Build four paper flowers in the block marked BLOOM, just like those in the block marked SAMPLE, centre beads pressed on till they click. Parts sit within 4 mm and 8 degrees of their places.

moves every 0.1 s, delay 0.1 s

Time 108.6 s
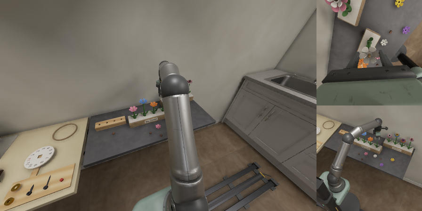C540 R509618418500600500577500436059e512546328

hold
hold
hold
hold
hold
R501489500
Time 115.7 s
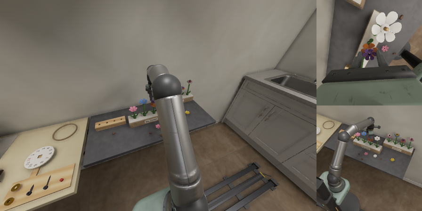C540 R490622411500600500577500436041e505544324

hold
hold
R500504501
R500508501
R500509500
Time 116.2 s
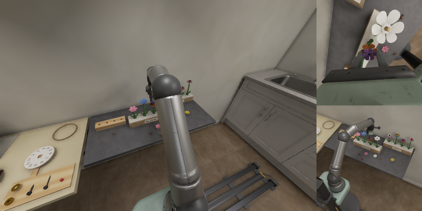C540 R490624411500600501577500436041e504544324

R500507499
hold
R500501500500500500512
hold
hold
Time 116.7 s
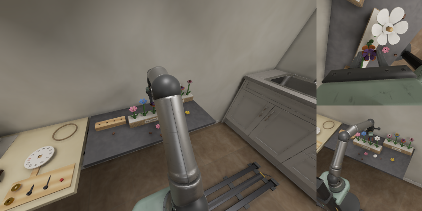C540 R490627411500600500577500436053e504545324

hold
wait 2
R500489499
R501479496500499500500
R504479487500497500500
R508487477500496500503
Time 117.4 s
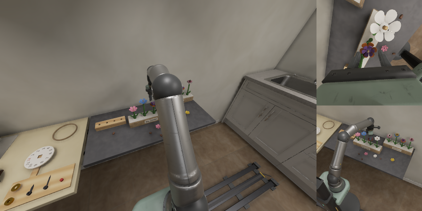C540 R490621409500600501578501437053e505543323

R512502466500495500500
R514517459499494500504
R513532461499493500500
R511542467500493500500
R507547476500494500500
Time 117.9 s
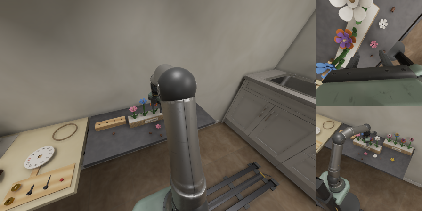C540 R497629391500600500584501446060e509534309

R504545485500495500500
R503536493499496500500
R502525497
R500512499500499500500
hold
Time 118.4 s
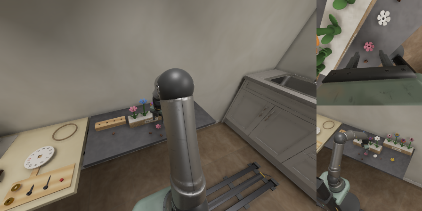C540 R499649384500600500588500453060e509536312

R500500500
hold
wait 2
R500510501
R500521501
R500528501
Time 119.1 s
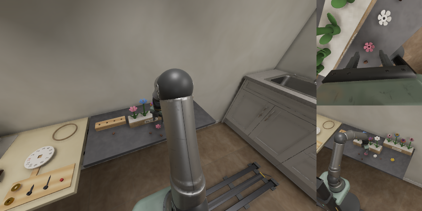C540 R499651385500600500588500453060e509537314

R499528500
R499522500
R500514500
R500507500
hold
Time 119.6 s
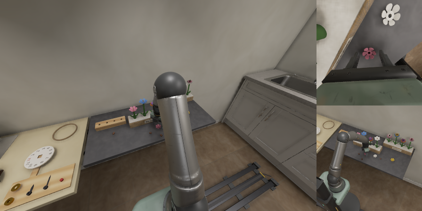C540 R499663385500600500588500453060e507541321

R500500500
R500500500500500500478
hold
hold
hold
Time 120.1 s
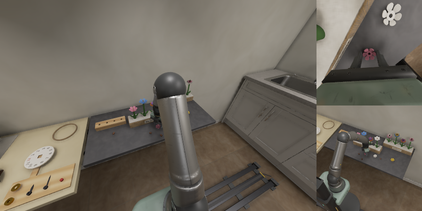C540 R498664385500600500588500453041e507542321

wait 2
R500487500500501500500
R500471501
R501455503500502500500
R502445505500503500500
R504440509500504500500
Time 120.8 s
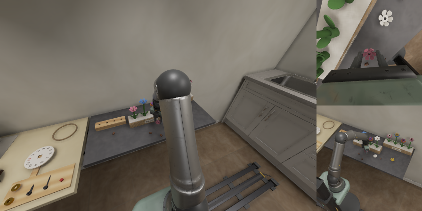C540 R499649386499600500587500451042e508537315

R505438514500505500500
R506440520500506500500
R508443525500506500500
R511448533499505500500
R513454540499505500500
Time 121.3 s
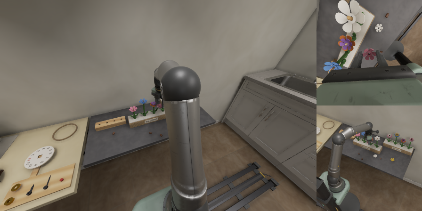C540 R502616396499600501582501442041e511533308

R514466546500505500500
R515478547500504500500
R513493537
R508504524501501500500
R503505512501501500500
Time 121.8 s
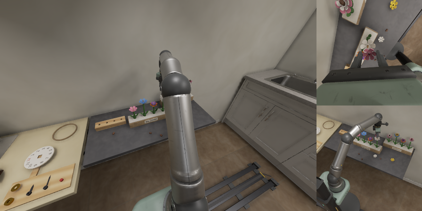C540 R509603417499600499578500437041e512544326

hold
R501501501
hold
hold
R500500500
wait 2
R498507498
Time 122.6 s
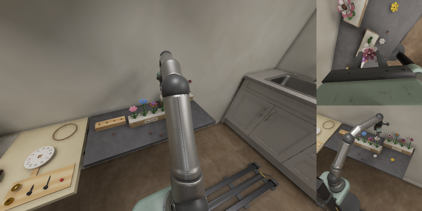C540 R510603419499600500577501437041e512547329

R497513496
R497513497
R498510499
R499509500
R500508500
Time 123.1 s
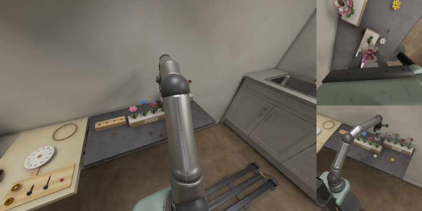C540 R509609418499600500577501436041e512546328

hold
hold
hold
R500500500
R500501500
R500505500
